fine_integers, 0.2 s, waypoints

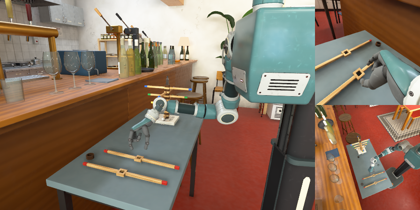R 453 -189 784, -8 41 -91, 97 25 3, 31, tips 14 15 125, 15 78 126, 6 44 74, -10 40 66, -21 39 60. Base. Camera 264 592 1215, 13 -95 -28, -99 -13 1
45281,-18851,78395,-16996,-22115,-4014,3057,1448,1537,12457,1470,7826,12581,631,4362,7389,-1020,4043,6594,-2141,3930,5957,0,0,0

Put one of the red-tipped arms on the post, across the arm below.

45241,-18698,78173,-16994,-22116,-4009,3044,1461,1602,12458,1470,7838,12583,631,4401,7322,-1028,4049,6535,-2114,3933,5961,-14,-1,1
